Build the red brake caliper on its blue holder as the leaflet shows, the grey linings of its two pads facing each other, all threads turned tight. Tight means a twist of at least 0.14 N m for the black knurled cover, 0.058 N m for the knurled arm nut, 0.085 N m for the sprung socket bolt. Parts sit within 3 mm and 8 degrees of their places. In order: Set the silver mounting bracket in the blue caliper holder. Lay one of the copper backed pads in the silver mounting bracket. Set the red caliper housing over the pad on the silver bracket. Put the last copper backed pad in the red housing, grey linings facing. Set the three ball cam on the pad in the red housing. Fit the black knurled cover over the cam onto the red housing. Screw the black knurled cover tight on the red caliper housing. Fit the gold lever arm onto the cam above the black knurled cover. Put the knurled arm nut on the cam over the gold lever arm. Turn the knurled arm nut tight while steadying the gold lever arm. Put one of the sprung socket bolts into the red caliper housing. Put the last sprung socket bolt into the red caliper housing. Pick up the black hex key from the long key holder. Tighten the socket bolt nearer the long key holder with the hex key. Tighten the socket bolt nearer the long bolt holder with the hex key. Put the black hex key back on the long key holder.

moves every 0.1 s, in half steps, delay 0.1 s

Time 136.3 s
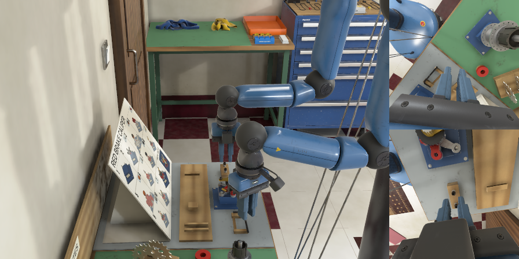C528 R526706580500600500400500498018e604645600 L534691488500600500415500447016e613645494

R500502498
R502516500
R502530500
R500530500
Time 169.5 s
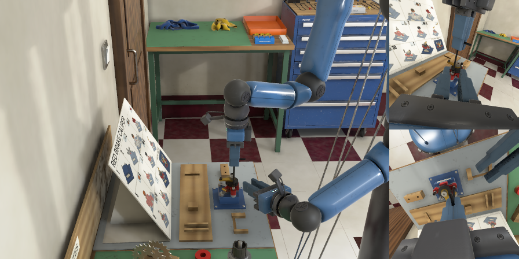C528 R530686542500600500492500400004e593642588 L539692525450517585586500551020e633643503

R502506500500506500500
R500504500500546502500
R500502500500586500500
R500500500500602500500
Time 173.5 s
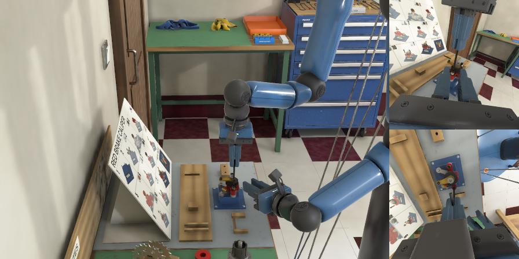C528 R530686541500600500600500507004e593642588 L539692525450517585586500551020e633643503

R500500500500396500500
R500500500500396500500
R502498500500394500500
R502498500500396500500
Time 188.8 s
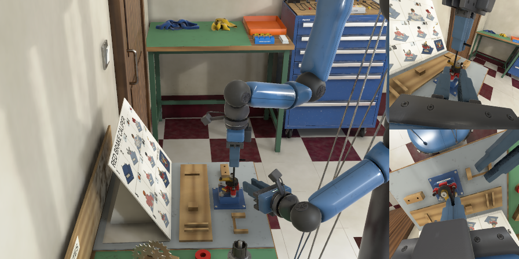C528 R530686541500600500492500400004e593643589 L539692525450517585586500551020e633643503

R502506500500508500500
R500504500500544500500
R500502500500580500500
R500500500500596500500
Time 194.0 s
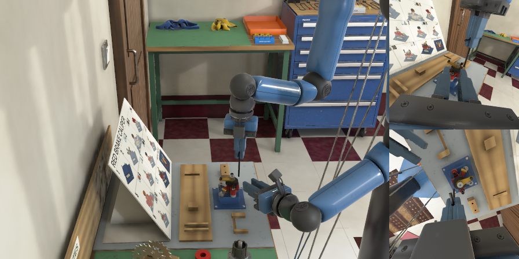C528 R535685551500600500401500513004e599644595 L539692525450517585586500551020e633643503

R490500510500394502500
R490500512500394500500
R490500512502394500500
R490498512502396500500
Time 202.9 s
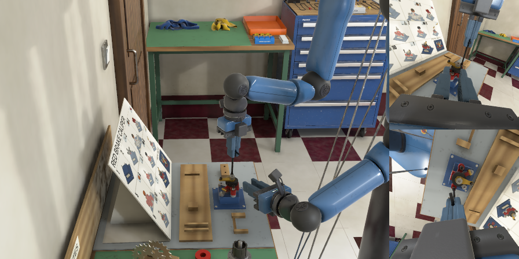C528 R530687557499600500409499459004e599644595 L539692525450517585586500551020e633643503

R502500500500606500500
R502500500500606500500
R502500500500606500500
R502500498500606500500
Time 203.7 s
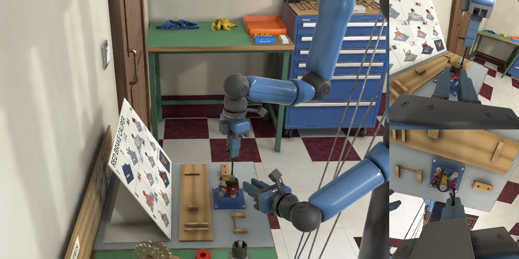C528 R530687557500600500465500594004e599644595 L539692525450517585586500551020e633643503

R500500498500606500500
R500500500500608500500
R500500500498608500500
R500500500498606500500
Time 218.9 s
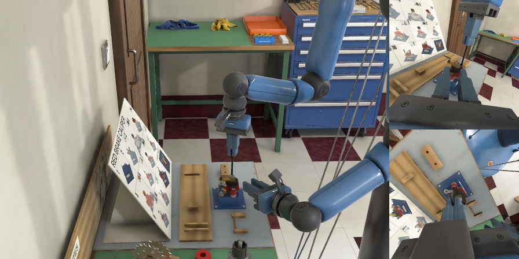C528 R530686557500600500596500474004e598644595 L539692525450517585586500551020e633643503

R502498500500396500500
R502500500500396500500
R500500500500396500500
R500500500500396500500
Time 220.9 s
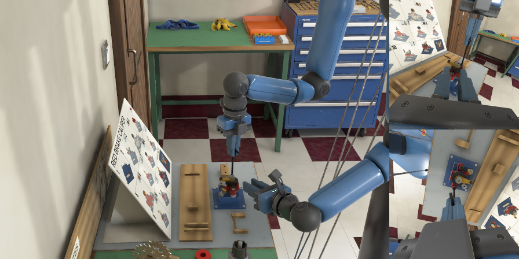C528 R530686557500600500417500444004e599644595 L539692525450517585586500551020e633643503

R500500500500394500500
R500500500500404500500
R500502500500440500500
R500506500
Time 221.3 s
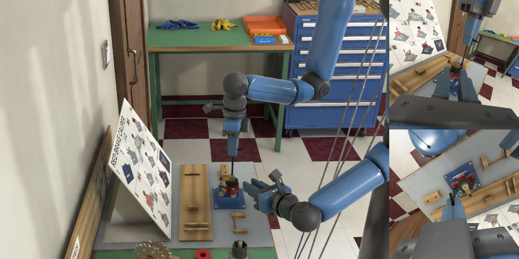C528 R530686557500600500476500403004e598644595 L539692525450517585586500551020e633643503

R500508500
R500506500500506500500
R500504500500544500500
R502502500500584500500
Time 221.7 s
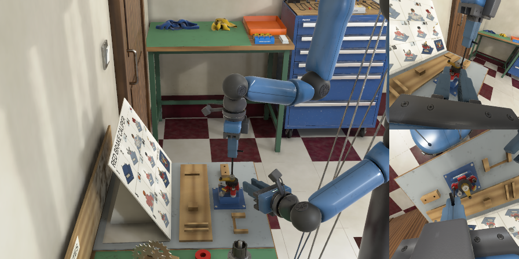C528 R530688557500600500474500404004e599644595 L539692525450517585586500551020e633643503

R502500500500602500500
R502500500500606500500
R502500500500606500500
R502500500500604498500
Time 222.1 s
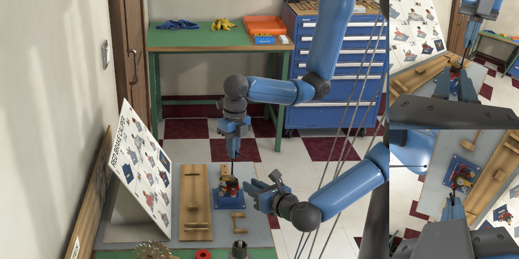C528 R530688557499600500414499450004e599644596 L539692525450517585586500551020e633643503

R500500500500604498500
R500500500500606498500
R502500500500606500500
R502500500500606500500
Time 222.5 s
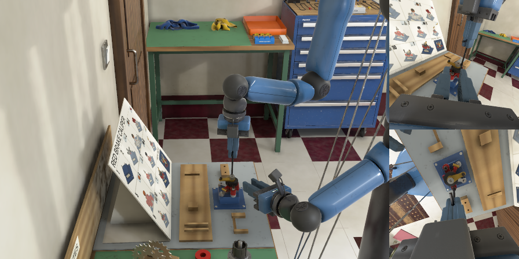C528 R530688557500600500404500528004e599644595 L539692525450517585586500551020e633643503

R502500498500604500500
R500500498500604498500
R500500500500606498500
R500500500500606500500
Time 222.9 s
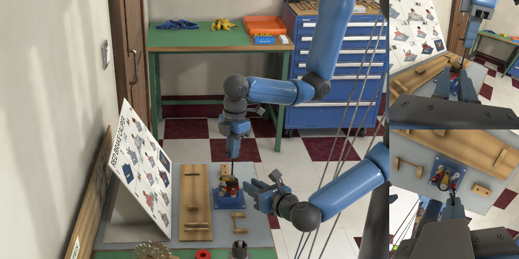C528 R530688557500600500453500588004e599644595 L539692525450517585586500551020e633643503

R502500500500606500500
R500500500500606500500
R500500500500606500500
R500500500500604500500
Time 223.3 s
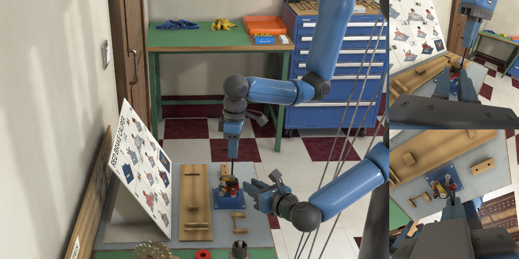C528 R530688557500600500532500595004e599644595 L539692525450517585586500551020e633643503

R500500500500604500500
R500500500500606500500
R500500500500606500500
R500500500500598500500
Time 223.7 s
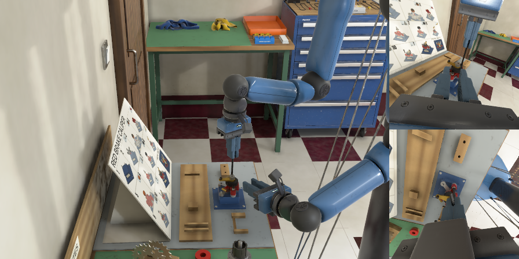C528 R530688557500600500591500542004e599644595 L539692525450517585586500551020e633643503

R500500500500560500500
R500500500500522500500
hold
hold
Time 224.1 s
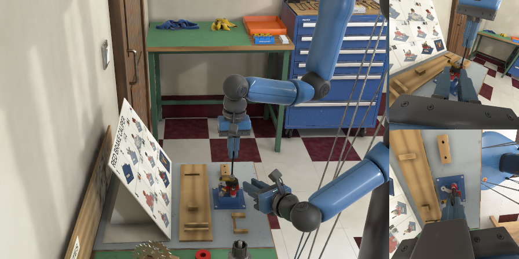C528 R530688557500600500600500507004e599644595 L539692525450517585586500551020e633643503

R500500500500488500500
R500498500500480500500
R500492500500492500500
R500484498500508500500
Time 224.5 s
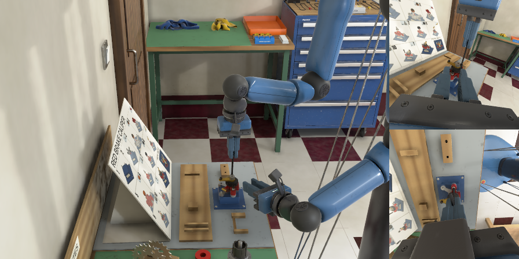C528 R530688557500600500599500515004e599644595 L539692525450517585586500551020e633643503

R503484496
R505488495500498500500
R510492488500474500500
R516498478500452500500
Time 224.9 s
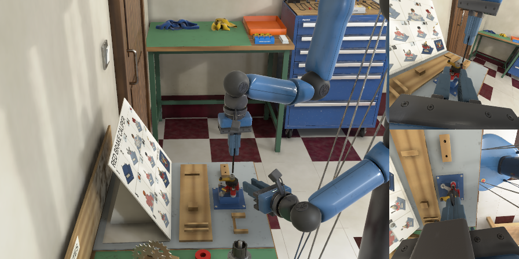C528 R531685556500600500599500515004e598644595 L539692525450517585586500551020e633643503

R521500471500434500500
R522500467498422500500
R514500466498418500500
R508500467500418500500
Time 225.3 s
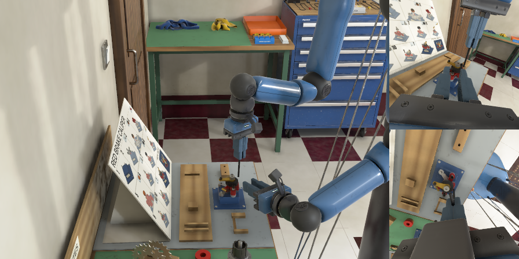C528 R535684550500600500582500557004e599644594 L539692525450517585586500551020e633643503

R504500466500418500500
R500502465500416500500
R498502465500416500500
R498500465500418500500
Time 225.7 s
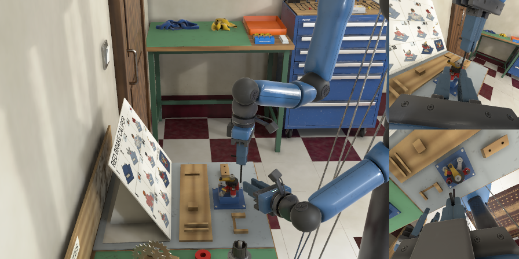C528 R536685542500600500524500597004e597644591 L539692525450517585586500551020e633643503

R498500465500418500500
R497500467498422500500 L498500502
R498500473498434500500 L489502516
R497500479500450500500 L483504530
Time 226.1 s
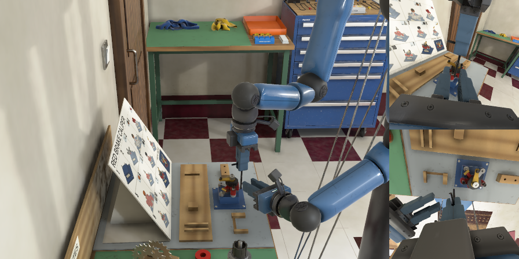C528 R535685534500600500465500594004e594642587 L539692525449517585586500551020e633643502

R500500490500472500500 L482506532
L485506526
R500500500 L489502518
L492502513
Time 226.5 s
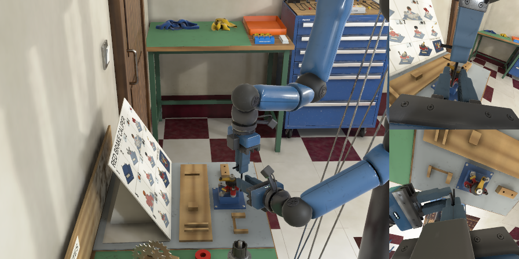C528 R535685532500600499449501586004e593642586 L535693532450517585586500551020e632643499

L495502507
hold
hold
L502500500500500500480
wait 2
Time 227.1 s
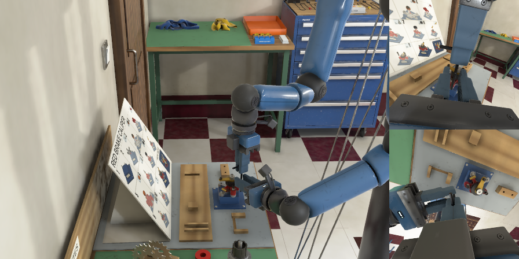C528 R535685532500600500449501586004e593642585 L534694533450517585586500551020e631643498

L500498500
hold
hold
hold
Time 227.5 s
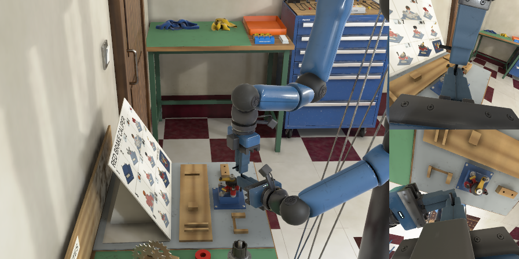C528 R535685532500600499449501586004e593642585 L534693533450517585586500551005e631643498

hold
R502500500500500500516
hold
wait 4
R513500508
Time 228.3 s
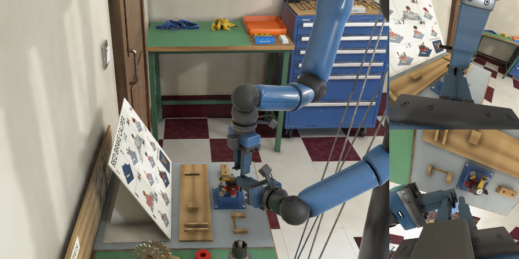C528 R535685532500600499449501586020e593642586 L534693533449517585586500551005e631643498

R535500520
R543500534
R535502543
R511506557 L502506498487504494500
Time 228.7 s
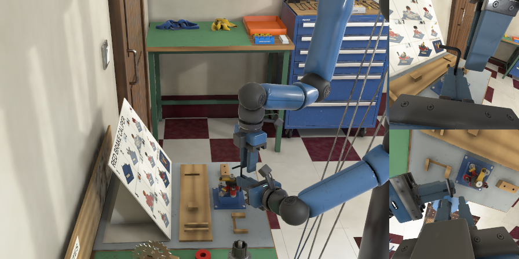C528 R541685536500600499449501586020e598644590 L534693533450517585586500551005e631643498

R476510571 L503516492465512480500
R452512579 L507522485446520473500
R446512582502500500500 L508528479436524469500
R445512584 L507528473430524470500
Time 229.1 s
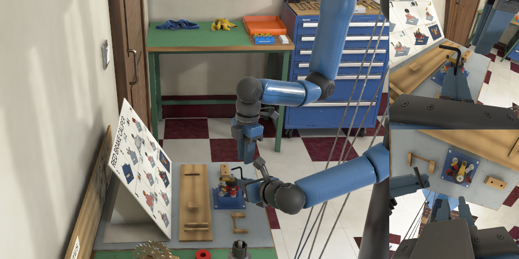C528 R538687551500600499449501586020e602645596 L535696531461542581590501543005e632643498

R445514584 L507526469427524473500
R451512575 L510524467425524477500
R461508560 L508522467424524481500
R473504540 L506518465426522483500
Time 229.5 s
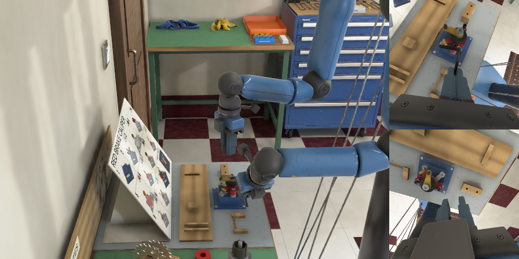C528 R526690569500600499449501586020e600644598 L537702525487586550597500526005e625644494

R489502518 L504514462425522487500
L504520466433522491500
L502532474448518495500
L501544482468510499500
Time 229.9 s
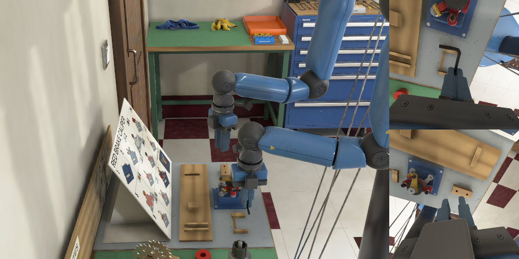C528 R523691574500600500449500586020e598644598 L538707518500600498600500508005e614645494

L499552492486504500500
L500548498
L500534500
L502524500
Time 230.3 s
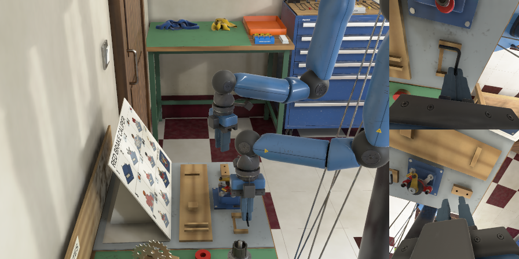C528 R523691574500600500449500586020e598644598 L538716515501599483600500504005e610645495

L502518500500500500500
L500510500
hold
hold
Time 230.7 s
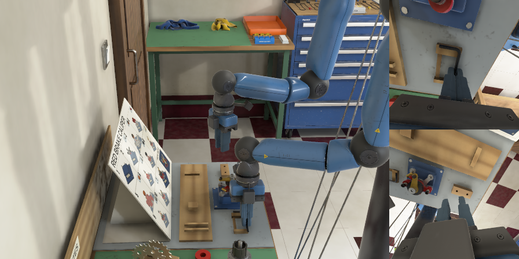C528 R523691574500600500449500586020e598644598 L538721515501599483600500503005e610645496

L500500500500500500513
hold
hold
hold
hold
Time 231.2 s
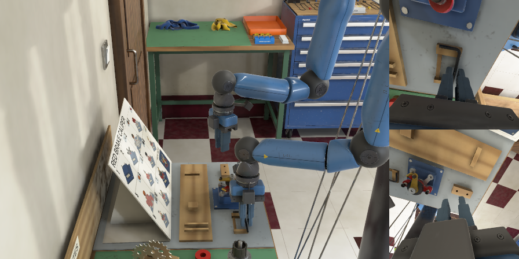C528 R523691574500600500449500586020e598644598 L538721515501599483600500503017e610645496

hold
L502494500
L501474504
L501452506
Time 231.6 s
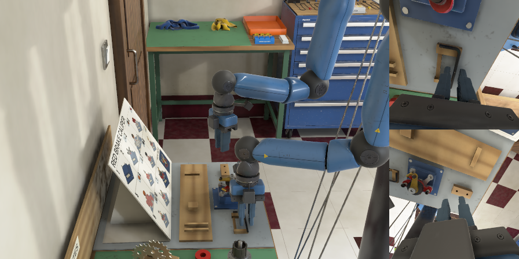C528 R523691574500600500449500586020e598644598 L538720515501599483600500503018e610645495

L500442500504500501500
L500442490508500499500
L499440471512502500500
L499440457518504501500
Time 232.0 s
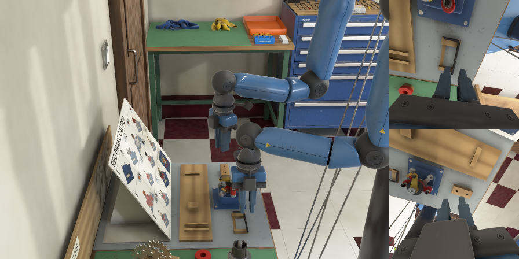C528 R523691574500600500449500586020e598644598 L538707514500599488600500503018e612645494

L499450455518502501500
L500462464514502500500
L499478482
hold
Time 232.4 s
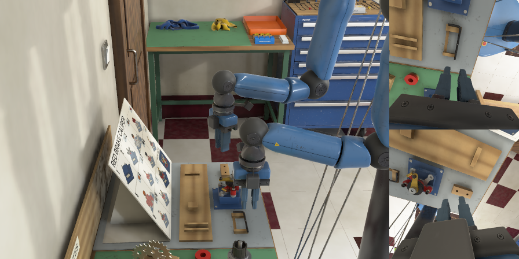C528 R523691574500600500449500586020e598644598 L538697506499600500600501501018e617645493

L498500500500500498500
hold
L500500500
hold
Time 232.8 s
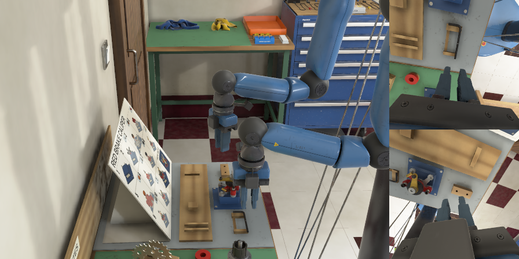C528 R523691574500600500449500586020e598644598 L538697506500600500600500501018e616645494

hold
hold
hold
hold
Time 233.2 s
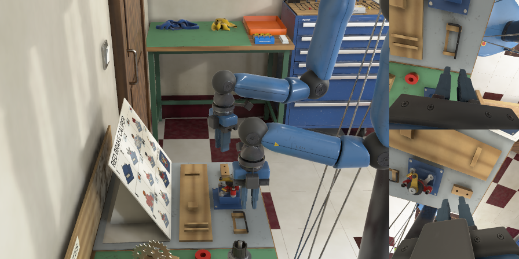C528 R523691574500600500449500586020e598644598 L538697505500600500600500501018e616645494

hold
hold
hold
hold
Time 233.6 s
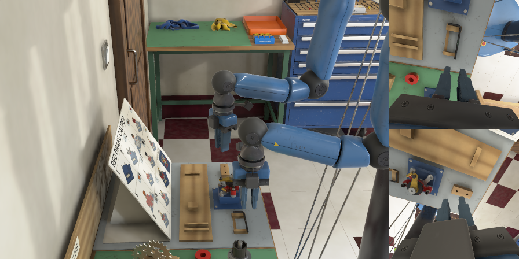C528 R523691574500600500449500586020e598644598 L538697506500600500600500501018e616645494

done
